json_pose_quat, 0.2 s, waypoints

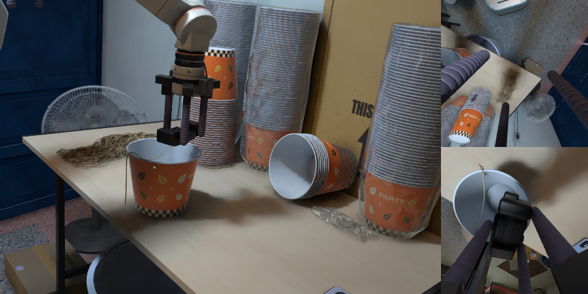R 542 -460 193, 0 -1 -100, 67 -74 1, 75. L 568 -37 438, 0 0 -100, 0 100 0, 116. Camera -442 -654 502, 94 10 -31, 14 -98 10
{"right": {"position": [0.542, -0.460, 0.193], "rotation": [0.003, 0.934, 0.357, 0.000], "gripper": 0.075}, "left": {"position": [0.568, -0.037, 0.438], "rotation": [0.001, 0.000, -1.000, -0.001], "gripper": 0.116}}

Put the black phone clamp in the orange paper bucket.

{"right": {"position": [0.543, -0.444, 0.192], "rotation": [-0.002, 0.945, 0.327, -0.002], "gripper": 0.058}, "left": {"rotation": [0.000, 0.000, -1.000, 0.000]}}
